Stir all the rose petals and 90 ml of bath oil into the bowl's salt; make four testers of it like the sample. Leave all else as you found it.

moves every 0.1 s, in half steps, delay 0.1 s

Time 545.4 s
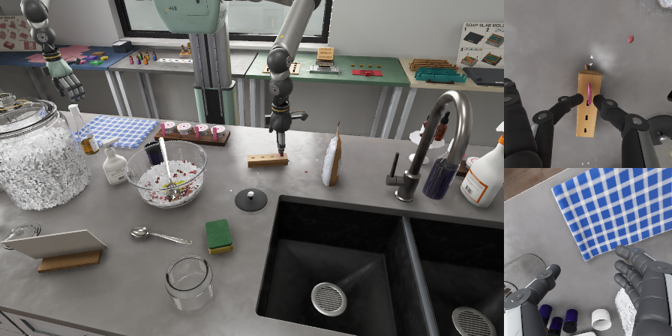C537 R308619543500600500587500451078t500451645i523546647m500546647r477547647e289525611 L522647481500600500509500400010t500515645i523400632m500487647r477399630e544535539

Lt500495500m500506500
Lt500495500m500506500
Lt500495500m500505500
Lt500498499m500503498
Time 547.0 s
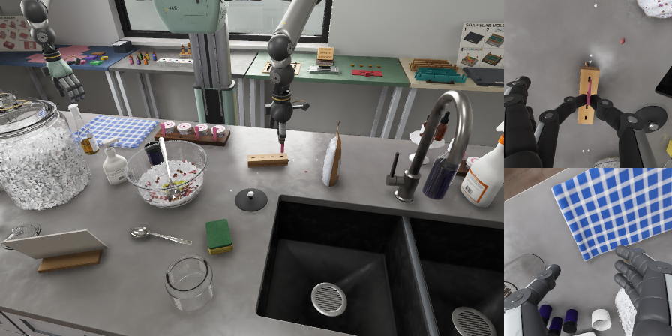C537 R308619543500600500587500451078t500451645i523546647m500546647r477547647e289525611 L521633481500600500509500400000t500510645i523418643m500493646r477412640e548529542

L468418516501502498500i500504502e501460505
L443430527499506497500
L422448535501508498500
L408460539500508500500
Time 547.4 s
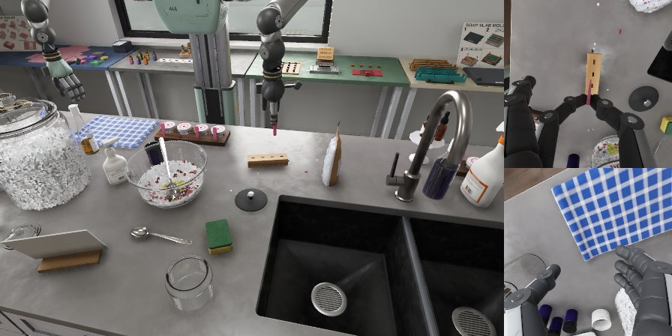C537 R308619543500600500587500451078t500451645i523546647m500546647r477547647e289525611 L509618486500600499505499400000t500510645i523421645m500493646r477411640e548522543

L405472540500506500500e467470476
L404482541500506500500e459468471
L403490543502506501500e454480468
L402498545502506501500
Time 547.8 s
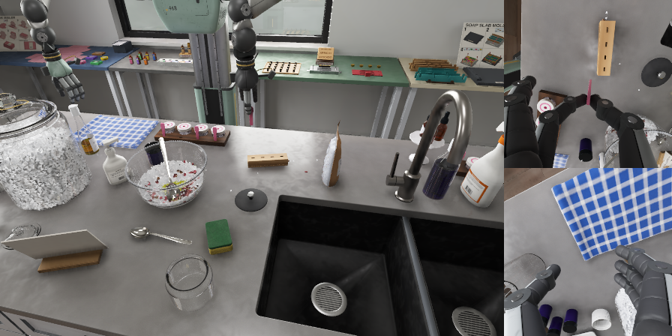C537 R308620543500600500587500451078t500450645i523546647m500546647r477547647e289525611 L488613494501600500501500400000t500510645i523422645m500493646r477411640e540517538

L400498544499506502500
L400500544499506502500
L400500544501508503500e426482464
L400500544502508501500e416472465
